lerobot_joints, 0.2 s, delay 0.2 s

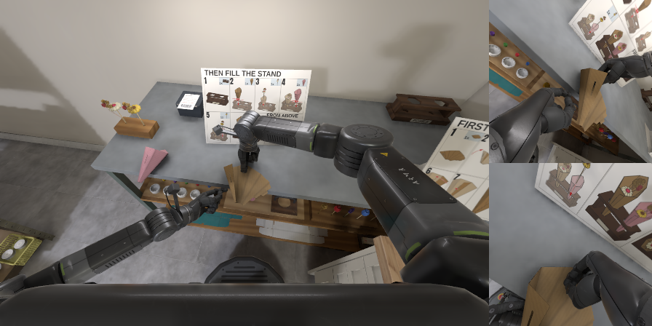R joints 71 9 -95 65 72 -74 67, 470 5 11, -54 7 -84, 84 -11 -54, 0, tips 14 42 119, 19 47 123, 6 43 121, -10 42 58, -22 41 53. L joints 4 48 -50 114 27 -20 116, 333 63 13, 8 -97 -24, -80 -20 56, 0, tips 33 -78 95, 29 -110 122, 5 -40 64, -9 -37 59, -22 -38 55. Torso joints 388. Base. Head 0 54. Camera 63 2 620, 59 0 -81, 0 -100 0
{"right_j1.pos": 71.3, "right_j2.pos": 8.8, "right_j3.pos": -94.9, "right_j4.pos": 65.3, "right_j5.pos": 71.9, "right_j6.pos": -73.8, "right_j7.pos": 67.5, "right_grip.pos": 0, "right_thumb_x.pos": 14.1, "right_thumb_y.pos": 41.7, "right_thumb_z.pos": 119.1, "right_index_x.pos": 19.4, "right_index_y.pos": 46.7, "right_index_z.pos": 122.8, "right_middle_x.pos": 5.6, "right_middle_y.pos": 43.5, "right_middle_z.pos": 121.1, "right_ring_x.pos": -9.7, "right_ring_y.pos": 42.3, "right_ring_z.pos": 58.0, "right_little_x.pos": -21.8, "right_little_y.pos": 41.0, "right_little_z.pos": 52.8, "left_j1.pos": 3.6, "left_j2.pos": 47.7, "left_j3.pos": -50.3, "left_j4.pos": 113.6, "left_j5.pos": 27.2, "left_j6.pos": -19.6, "left_j7.pos": 116.5, "left_grip.pos": 0, "left_thumb_x.pos": 33.0, "left_thumb_y.pos": -77.8, "left_thumb_z.pos": 94.6, "left_index_x.pos": 28.6, "left_index_y.pos": -110.2, "left_index_z.pos": 121.5, "left_middle_x.pos": 5.3, "left_middle_y.pos": -40.1, "left_middle_z.pos": 63.8, "left_ring_x.pos": -9.5, "left_ring_y.pos": -37.4, "left_ring_z.pos": 58.6, "left_little_x.pos": -21.6, "left_little_y.pos": -37.6, "left_little_z.pos": 54.7, "t1.pos": 387.7, "forward.pos": 0.0, "left.pos": 0.0, "turn_left.pos": 0.0, "pan.pos": -0.1, "tilt.pos": 54.1}

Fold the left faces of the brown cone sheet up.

{"right_j1.pos": 70.9, "right_j2.pos": 8.8, "right_j3.pos": -95.1, "right_j4.pos": 65.0, "right_j5.pos": 71.8, "right_j6.pos": -73.6, "right_j7.pos": 67.3, "right_grip.pos": 0, "right_thumb_x.pos": 14.3, "right_thumb_y.pos": 39.2, "right_thumb_z.pos": 118.9, "right_index_x.pos": 24.1, "right_index_y.pos": 49.9, "right_index_z.pos": 124.7, "right_middle_x.pos": 3.8, "right_middle_y.pos": 48.7, "right_middle_z.pos": 124.2, "right_ring_x.pos": -10.7, "right_ring_y.pos": 43.4, "right_ring_z.pos": 55.2, "right_little_x.pos": -22.0, "right_little_y.pos": 42.4, "right_little_z.pos": 49.5, "left_j1.pos": 5.8, "left_j2.pos": 52.1, "left_j3.pos": -50.5, "left_j4.pos": 115.6, "left_j5.pos": 31.1, "left_j6.pos": -19.0, "left_j7.pos": 116.7, "left_grip.pos": 0, "left_thumb_x.pos": 33.0, "left_thumb_y.pos": -78.5, "left_thumb_z.pos": 94.7, "left_index_x.pos": 28.5, "left_index_y.pos": -110.2, "left_index_z.pos": 121.6, "left_middle_x.pos": 5.3, "left_middle_y.pos": -40.7, "left_middle_z.pos": 63.9, "left_ring_x.pos": -9.5, "left_ring_y.pos": -37.5, "left_ring_z.pos": 58.3, "left_little_x.pos": -21.4, "left_little_y.pos": -37.6, "left_little_z.pos": 55.0, "t1.pos": 387.6, "forward.pos": -0.1, "left.pos": 0.0, "turn_left.pos": 0.0, "pan.pos": -0.1, "tilt.pos": 54.1}
